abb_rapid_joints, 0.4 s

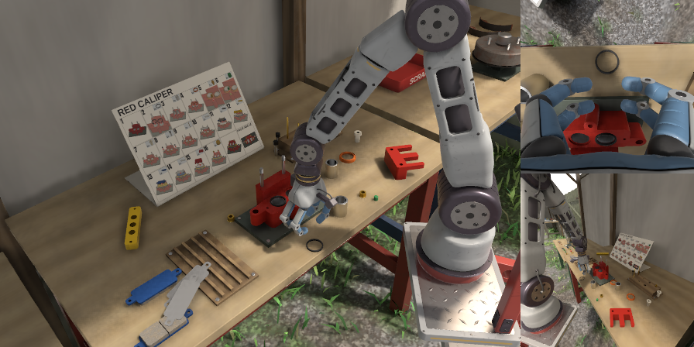R joints 7 13 137 0 30 -55, 659 -46 877, 1 0 -100, 66 75 0, 37, tips 18 -27 130, 18 27 130, -18 27 130, -18 -27 131. Torso joints 347. Base. Camera 626 873 1752, 12 -78 -61, -99 -12 -5
MoveAbsJ [7.2,12.7,136.9,-0.4,29.9,-55.3], vmax, fine, tool0;
g_MoveTo 37.1;
Set_thumb [18.4,-26.6,130.1];
Set_index [18.4,26.6,130.3];
Set_middle [-18.4,27.0,130.4];
Set_ring [-18.4,-26.9,130.6];
Set_torso [347.1];
Set_base [0.0,0.0,0.0];

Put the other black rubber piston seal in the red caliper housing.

MoveAbsJ [4.4,15.5,141.7,0.1,22.6,-53.0], vmax, fine, tool0;
g_MoveTo 37.4;
Set_thumb [18.4,-26.7,130.2];
Set_index [18.4,25.8,130.1];
Set_middle [-18.4,26.3,130.3];
Set_ring [-18.4,-26.4,130.4];
Set_base [-0.1,0.0,0.0];
